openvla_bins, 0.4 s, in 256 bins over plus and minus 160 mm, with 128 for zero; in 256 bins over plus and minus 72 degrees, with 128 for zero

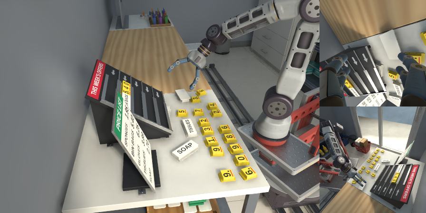R 104 -139 1153, -61 73 31, 78 62 10, 119, tips 18 -67 147, 18 67 146, -18 67 147, -18 -67 147. Base. Camera 629, -4 -84 -55

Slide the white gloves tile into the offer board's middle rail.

134 147 142 83 172 152 241 128 128 128 128 128 128 128 128 128 128 128 128 128 128 128
